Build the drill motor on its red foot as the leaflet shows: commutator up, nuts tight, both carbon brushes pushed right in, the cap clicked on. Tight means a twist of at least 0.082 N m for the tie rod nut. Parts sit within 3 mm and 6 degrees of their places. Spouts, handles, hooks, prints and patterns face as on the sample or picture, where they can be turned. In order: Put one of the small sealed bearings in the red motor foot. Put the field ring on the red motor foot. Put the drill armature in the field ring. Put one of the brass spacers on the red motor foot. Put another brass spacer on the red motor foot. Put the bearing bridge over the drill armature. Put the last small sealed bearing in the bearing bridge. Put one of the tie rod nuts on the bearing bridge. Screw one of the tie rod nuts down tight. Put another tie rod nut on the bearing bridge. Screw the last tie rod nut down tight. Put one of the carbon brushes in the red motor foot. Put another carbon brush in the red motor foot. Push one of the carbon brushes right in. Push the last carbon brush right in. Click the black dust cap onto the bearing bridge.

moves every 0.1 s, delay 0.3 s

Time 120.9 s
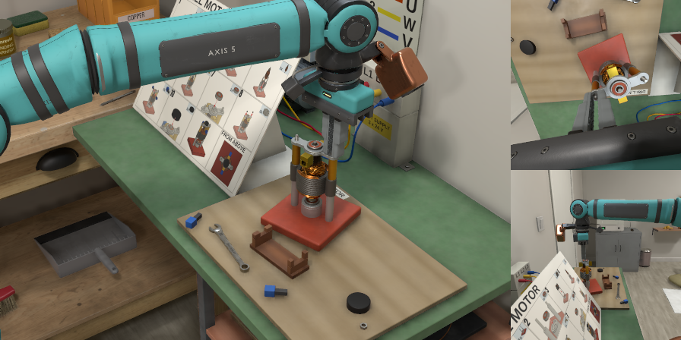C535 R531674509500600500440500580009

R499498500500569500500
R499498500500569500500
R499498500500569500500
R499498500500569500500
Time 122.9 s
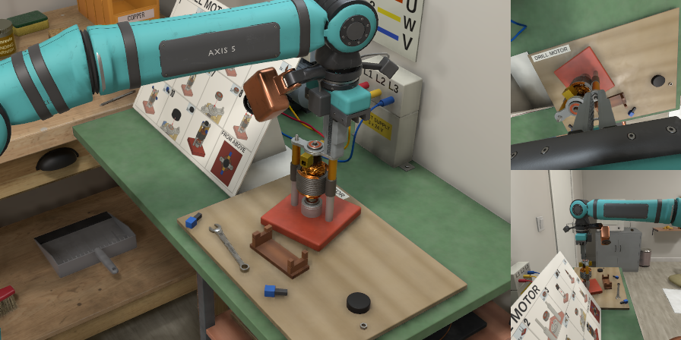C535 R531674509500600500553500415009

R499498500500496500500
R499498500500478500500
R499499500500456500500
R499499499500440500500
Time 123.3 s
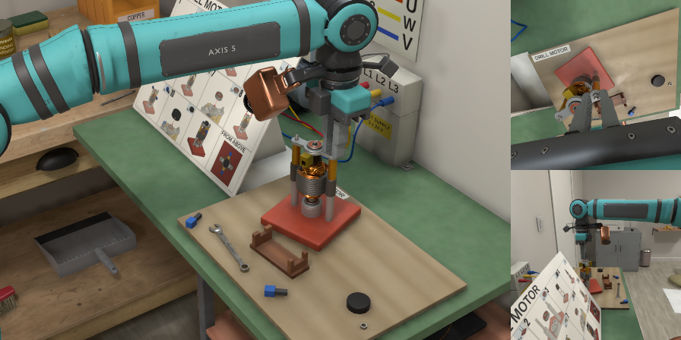C535 R531673509500600500553500415015

R498499499500433500500
R498498500500431500500
R498499500500431500500
R499499500500431500500
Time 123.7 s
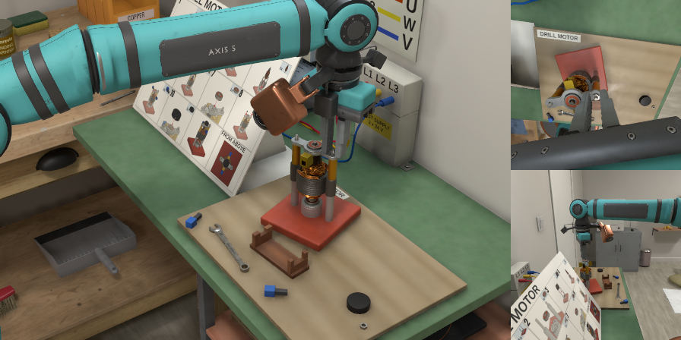C535 R531673509500600500587500450015

R499499500500431500500
R499499500500431500500
R499499500500431500500
R499499500500431499500
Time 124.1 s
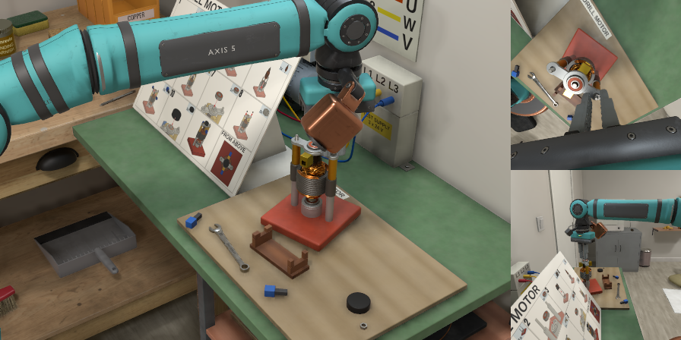C535 R531673509500600500596500527015

R499498499501431499500
R499498499501431500500
R499498499500431500500
R499499500500431500500
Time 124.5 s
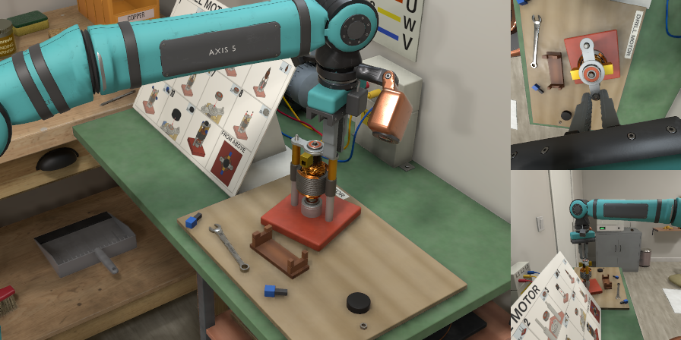C535 R531673509500600500547500588015

R499499500500431500500
R499499500500431500500
R499499500500430500500
R499499500501430500500
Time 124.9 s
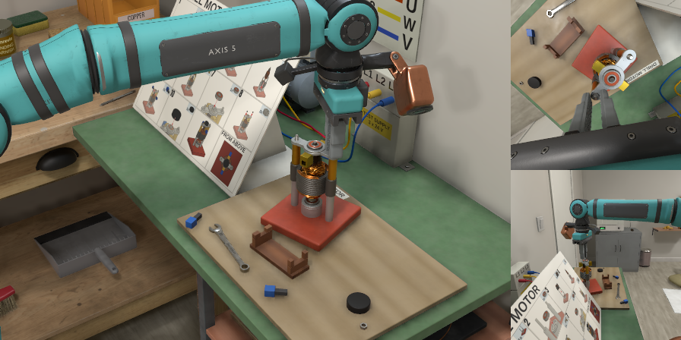C535 R531673509500600500469500595015

R499499500501431500500
R499499499501431500500
R499499499500431500500
R499498499500431500500
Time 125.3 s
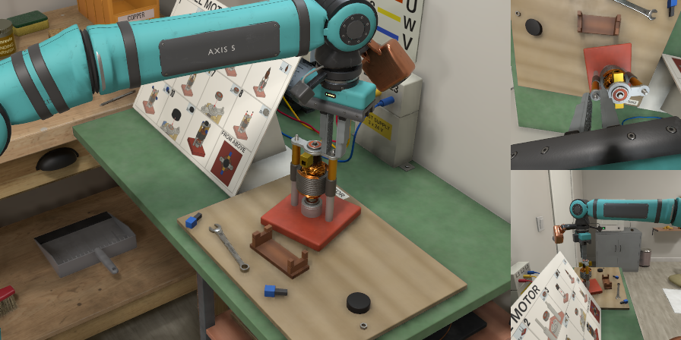C535 R531673509500600500410500543015

R499498500500431500500
R499499500500431501500
R499499500500435501500
R499499500500453500500
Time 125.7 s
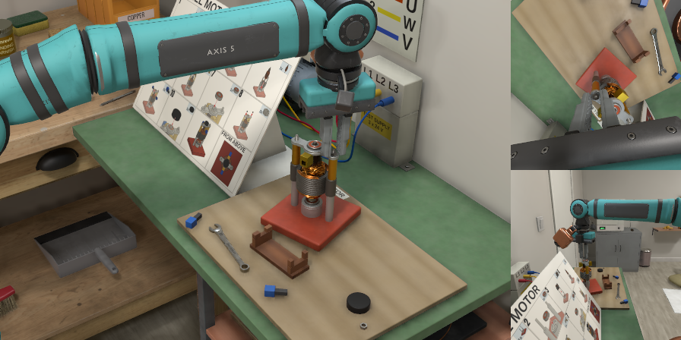C535 R531673509501600500406500465015

R499499500500475500500
hold
hold
hold
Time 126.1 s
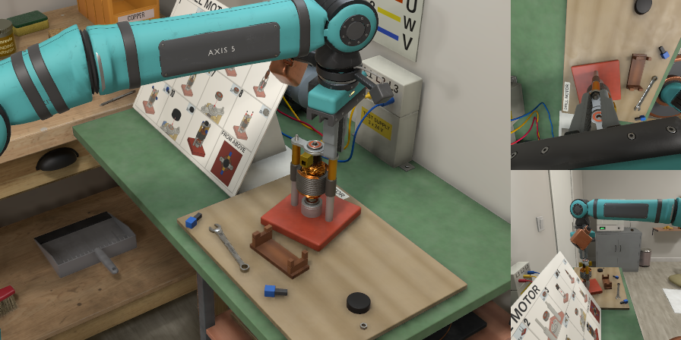C535 R531673509500600500450500414015

R499499500500500500485
hold
hold
hold
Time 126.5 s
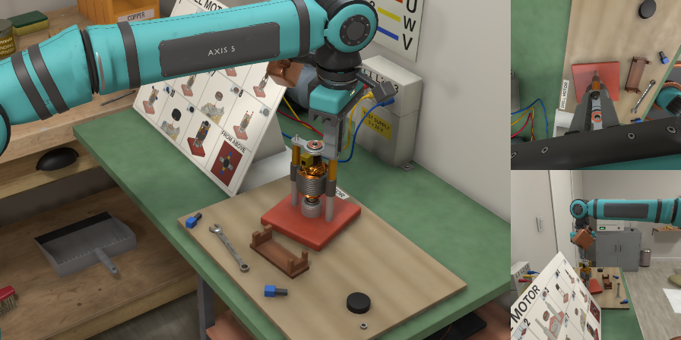C535 R531673509500600500453500412014

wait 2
R499499500500520500500
R499499500500540500500
R499499500500556500500
R499499500500560499500
R499499500500561499500
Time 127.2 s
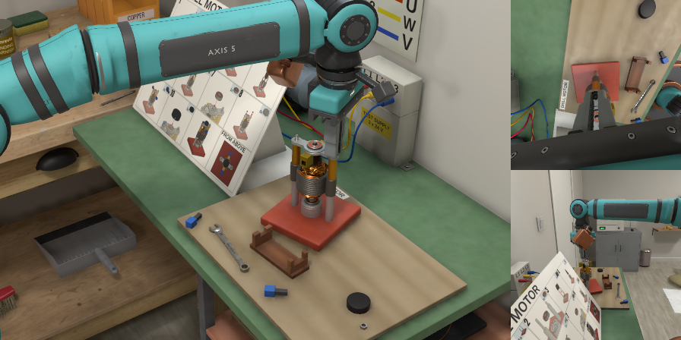C535 R531673509500600500449500414009

R499499500500560499500
R499499500500498500500
hold
hold
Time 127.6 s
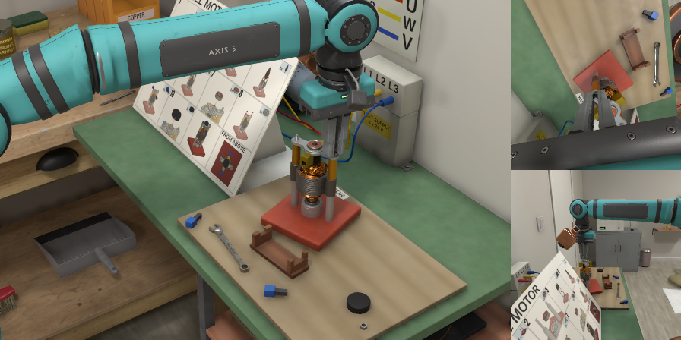C535 R531673509500600500407500463009

hold
hold
R499499500500505500500
R499499500500510500500
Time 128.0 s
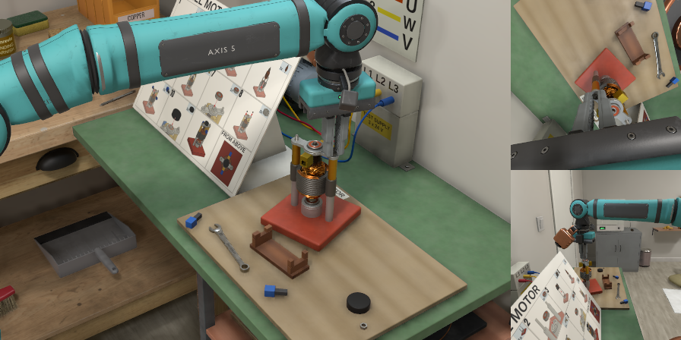C535 R531673509500600500406500465009

R499499500500510500500
hold
hold
hold
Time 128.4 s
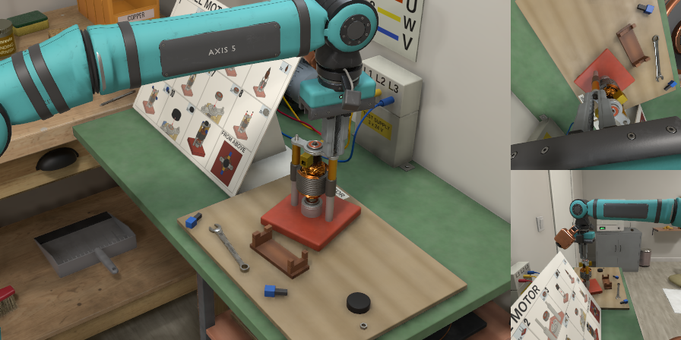C535 R531673509500600500406500466009

R499499500500502500510
R499499500500501500505
hold
hold
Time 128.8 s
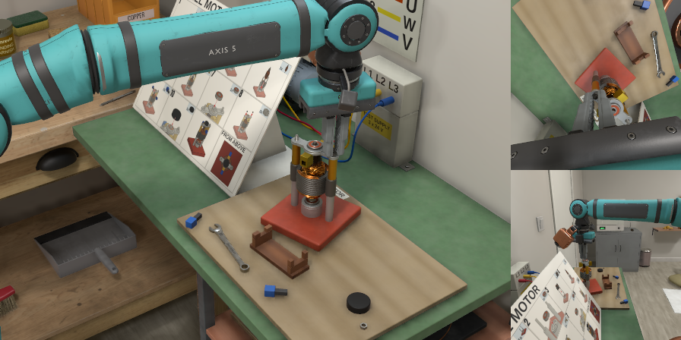C535 R531673509500600500405500470009

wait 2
R499491499
R499485497500501500500
R500483489
R502489479500502500500
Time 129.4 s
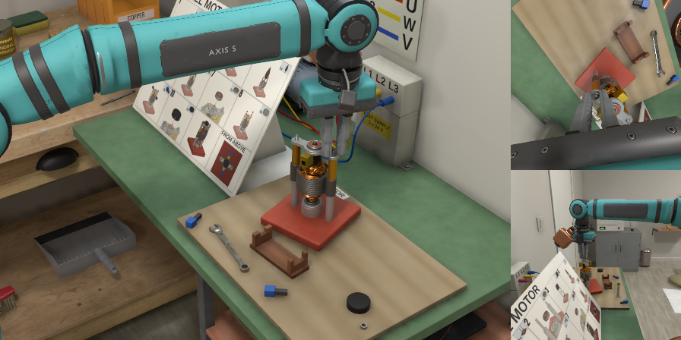C535 R531673509500600500404500471014

R504500464500503500500
R506510452500503500516
R507519442500504500500
R508525439500504500500
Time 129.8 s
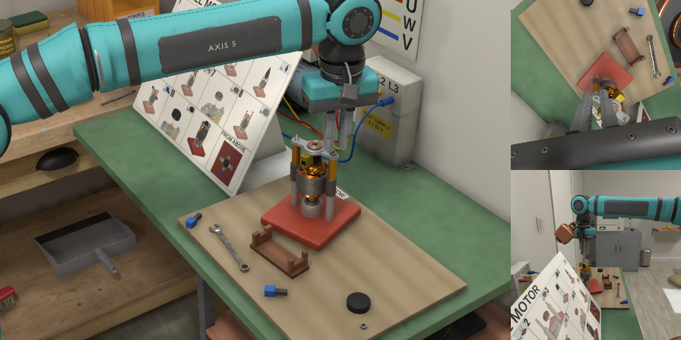C535 R532669505500600500404499472014

R508528438500505499500
R508531438500505499500
R508533439499505500500
R508535440499504500500
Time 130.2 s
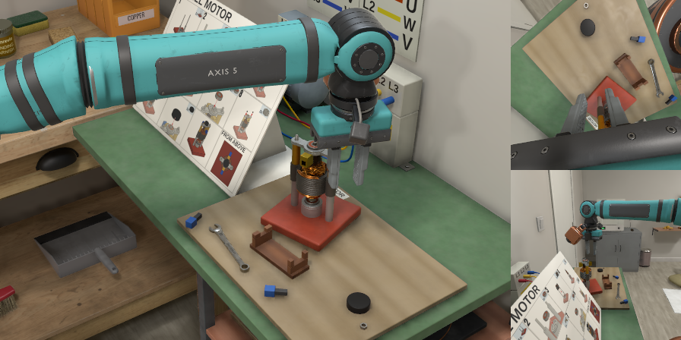C535 R535676487499600500403499477030

R508537443499504500500
R507539447500504500500
R505539456500504500500
R503537467499504500500
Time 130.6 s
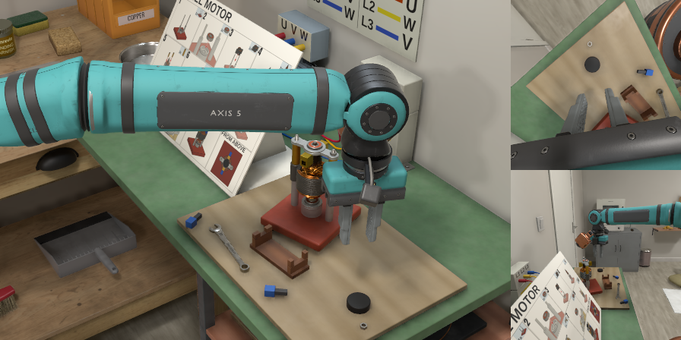C535 R538687466499600500402499482030

R501531479
R500523489499502499500
R500513496
R499505499
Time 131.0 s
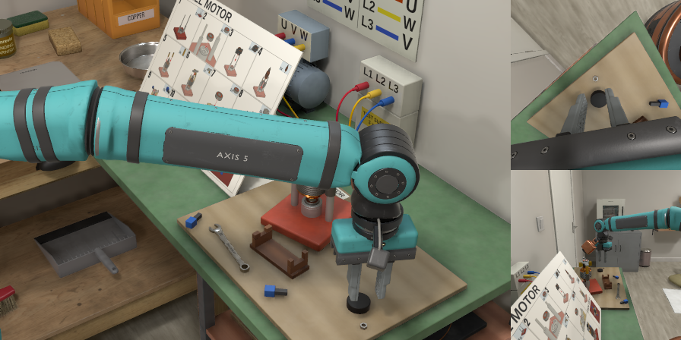C535 R541701452499600501401499487030

hold
hold
hold
hold
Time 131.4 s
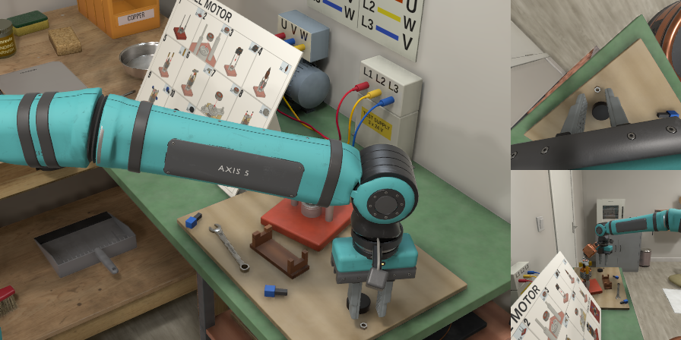C535 R541706450500600500401500488030

hold
hold
R499498501
hold
hold
R499499501
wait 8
R498506500500501500500
R497514500500503500500
R497519500
R497517500
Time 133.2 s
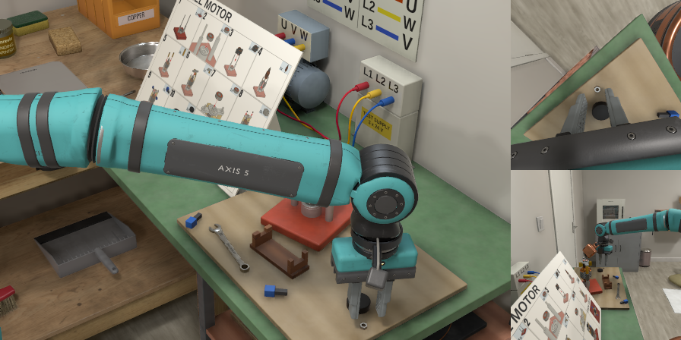C535 R541706450500600500401500488030

R498511500
hold
hold
hold
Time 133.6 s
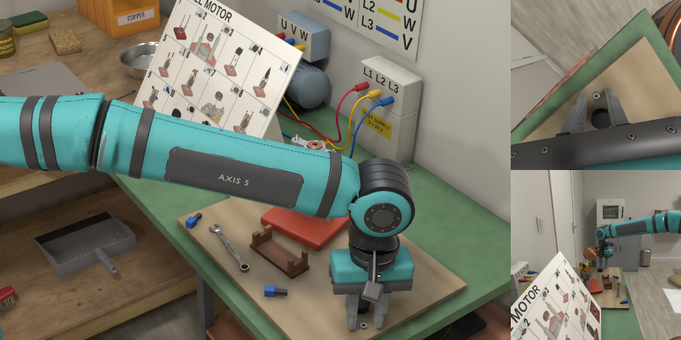C535 R540712450499600500400500491030

R499498501500500500470
hold
hold
hold
hold
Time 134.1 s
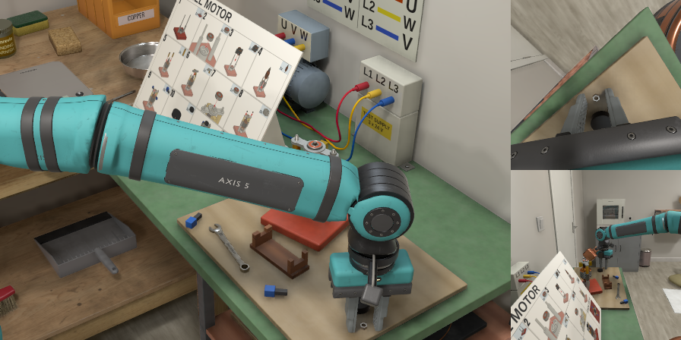C535 R540713450500600500400500491021

hold
R498491500
R498482502500501499500
R496468507500503499500
R494459514500505500500
R491453525500507500500
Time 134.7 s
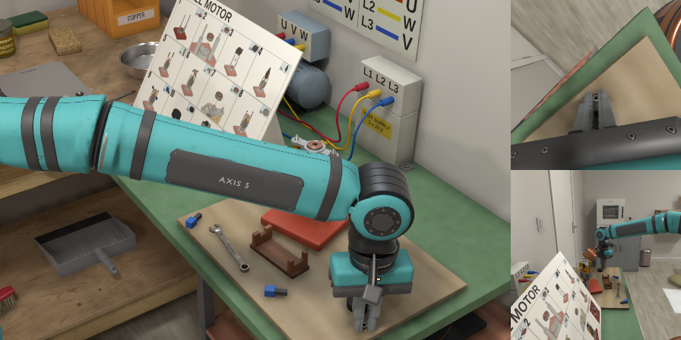C535 R540712450499600500400499491009

R488451536500508500500
R485454544500509500500
R483457550500509500500
R483462552500509500500
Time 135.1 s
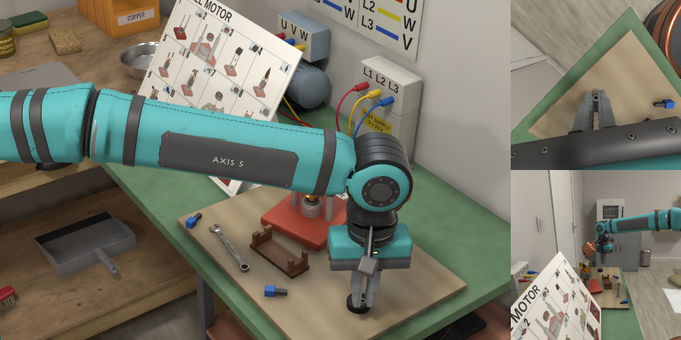C535 R539701454500600500400500495009

R481465555500509500500
R481467556500509500500
R481469557500509500500
R481471557501509500500
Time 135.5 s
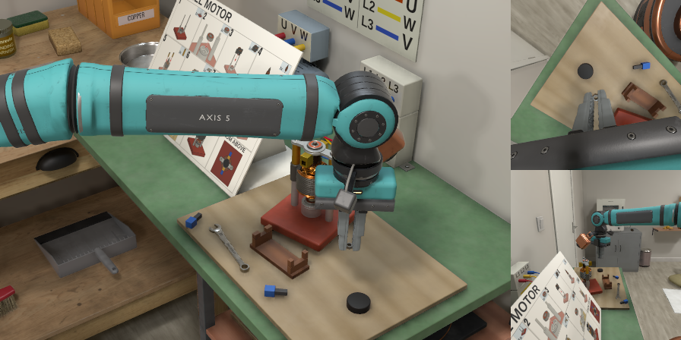C535 R534686469500600500400500506009

R481473558501509500500
R480474558501509500500
R480476559500509500500
R481480556500508500500
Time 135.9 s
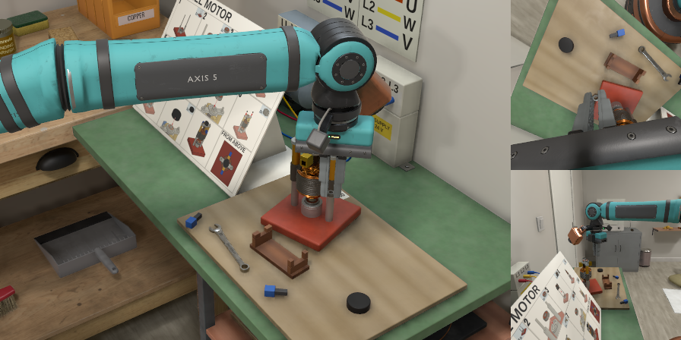C535 R528676488500600499401500516009

R482485551501507500500
R485494542501506500500
R488501532501505500500
R493509520500504500500
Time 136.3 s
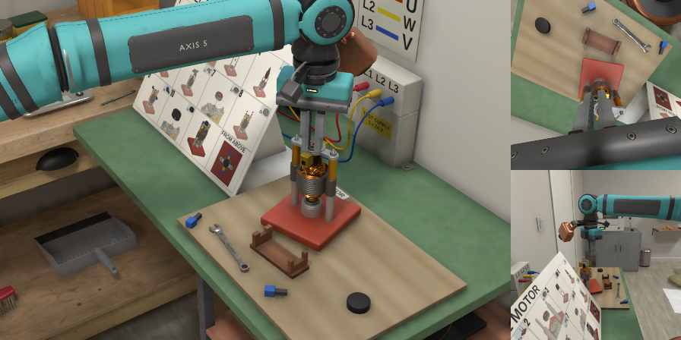C535 R521668507500600499404500526009

R496512511
R498510504
hold
hold
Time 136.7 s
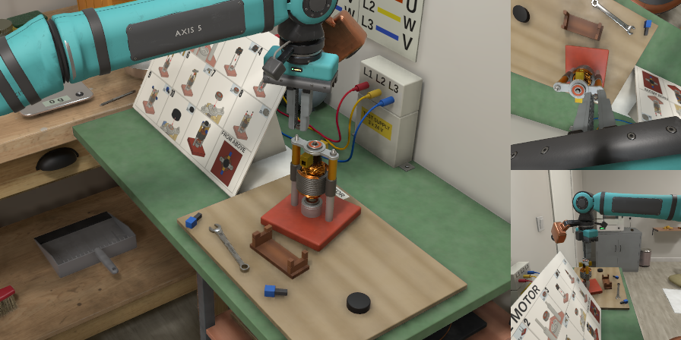C535 R517668520500600500405500533009

hold
hold
hold
hold
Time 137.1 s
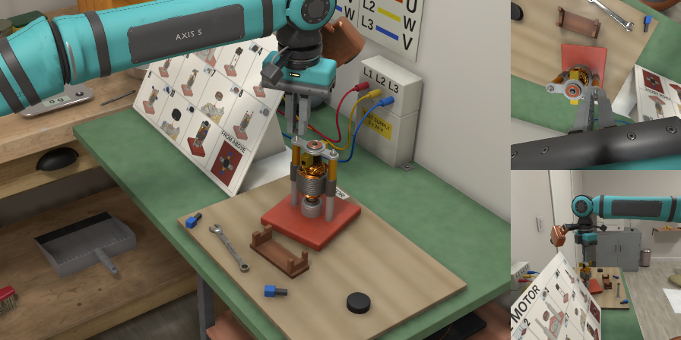C535 R517670521500600499406500533009

R499499498
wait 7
R499500499
R499502499501500500500
R499503499
R499503500
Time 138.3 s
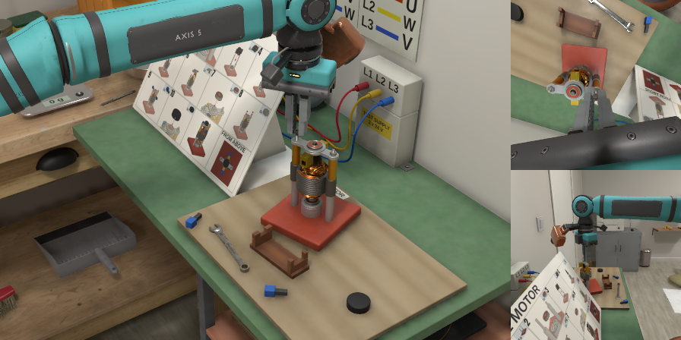C535 R517670520500600499406500533009

R499503500
R499503500
R499504499
R499504499
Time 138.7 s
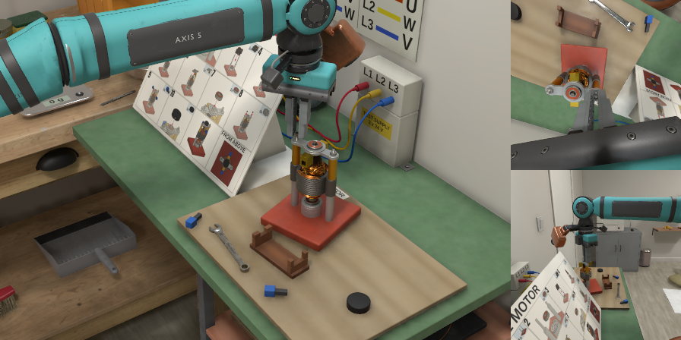C535 R517672520500600500406500533009

hold
hold
R499500500500523500500
R499500500500546500500
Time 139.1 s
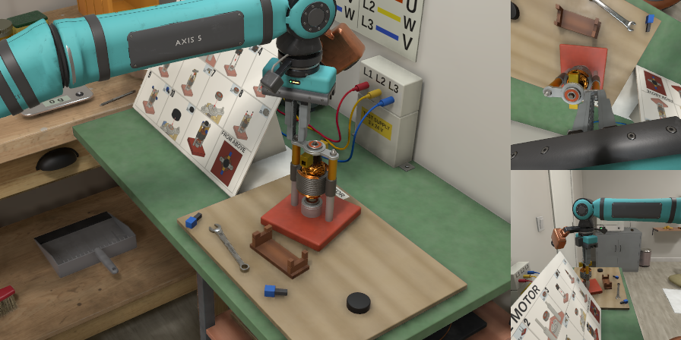C535 R517673520500600500406500533009

R499500500500565500500
R499500499500570500500
R500500499500571500500
R500500499500571500500
